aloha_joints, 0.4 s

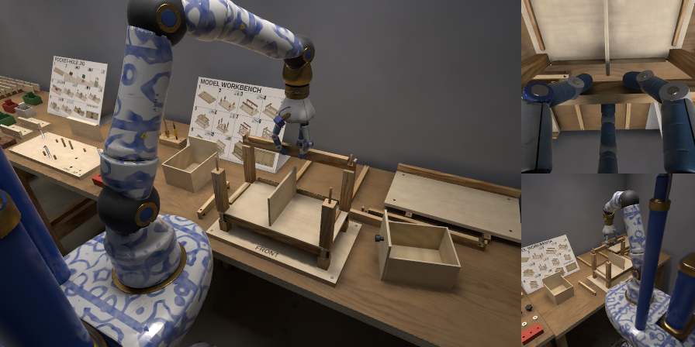R joints 8 19 -17 98 5 65 -84, 470 -163 242, -3 0 -100, 54 84 -2, 33, tips 0 -29 147, 26 13 147, -14 8 147. Torso joints 579. Base. Camera -241 -477 697, 71 42 -56, 49 -87 -5
[0.133, 0.338, -0.298, 1.709, 0.095, 1.137, -1.463, 0.23, 0.000, -0.029, 0.147, 0.026, 0.013, 0.147, -0.014, 0.008, 0.147, 0.579, 0.000, 0.000, 0.000]

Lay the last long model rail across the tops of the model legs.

[0.133, 0.338, -0.298, 1.709, 0.095, 1.137, -1.463, 0.26, 0.000, -0.026, 0.147, 0.023, 0.013, 0.147, -0.023, 0.013, 0.147, 0.579, 0.000, 0.000, 0.000]
